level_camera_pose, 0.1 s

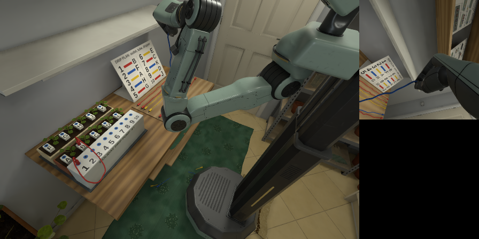R -16 242 685, 11 69 71, -78 -39 50, 0, tips 17 50 149, 22 62 150, 8 54 76, -13 51 68. Base. Camera 1613, 6 72 69, 100 -9 0
R496560421511569571422461550000t500500500i500500500m500500500r500500500 B500500500

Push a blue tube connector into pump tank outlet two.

R496561421t504517494i503484493
